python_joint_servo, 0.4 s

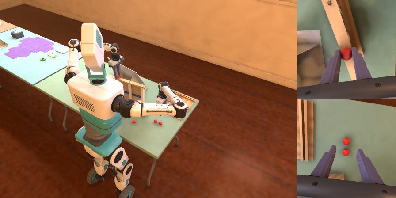R joints 84 58 -95 110 83 -82 -36, 423 -268 153, 0 -1 -100, -100 0 0, 52. L joints 117 42 -107 107 110 -87 150, 428 182 314, 0 0 -100, -100 2 0, 27. Torso joints 393. Base. Camera -609 -839 1334, 62 42 -66, 57 -82 1
right.servo_j([1.471, 1.007, -1.664, 1.929, 1.457, -1.430, -0.637])
right.gripper.move(0.052)
left.servo_j([2.046, 0.741, -1.860, 1.867, 1.919, -1.511, 2.620])
left.gripper.move(0.027)
torso.move(0.393)
base.move(0.000, 0.000, 0.000)

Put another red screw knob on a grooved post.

right.servo_j([1.374, 0.862, -1.760, 1.869, 1.342, -1.287, -0.965])
left.servo_j([2.047, 0.742, -1.858, 1.867, 1.921, -1.513, 2.619])
left.gripper.move(0.000)
